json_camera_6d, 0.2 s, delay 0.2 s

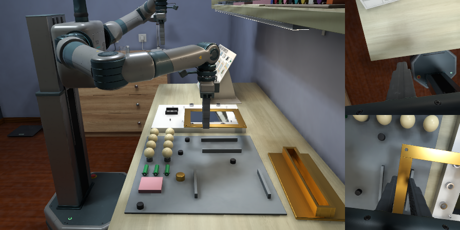R 124 31 1071, 3 94 35, 6 -35 93, 25. L -58 -430 1710, 3 93 36, -5 36 -93, 0. Base. Camera 512, -3 -93 -36
{"right": {"position": [0.124, 0.031, 1.071], "rotation": [-0.998, 0.008, 0.062, 0.055, -0.354, 0.934], "gripper": 0.025}, "left": {"position": [-0.058, -0.430, 1.710], "rotation": [0.998, -0.013, -0.056, -0.048, 0.357, -0.933], "gripper": 0.000}, "base": [0.000, 0.000, 0.000]}

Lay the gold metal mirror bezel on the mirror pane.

{"right": {"position": [0.116, -0.011, 1.177], "rotation": [-0.998, 0.001, 0.070, 0.064, -0.366, 0.929], "gripper": 0.000}, "left": {"position": [-0.058, -0.429, 1.710], "rotation": [0.998, -0.013, -0.056, -0.048, 0.357, -0.933], "gripper": 0.000}, "base": [0.000, 0.000, 0.000]}
